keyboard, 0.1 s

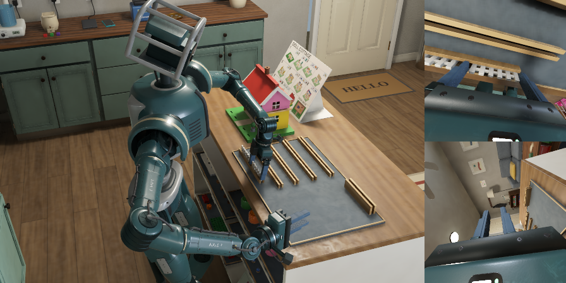R 244 938 1047, 84 1 55, -1 100 0, 24. L 158 1171 1613, -17 98 -6, 30 0 -95, 110. Base. Camera 1213, -1 54 84, 100 2 0

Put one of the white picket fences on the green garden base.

L> x40
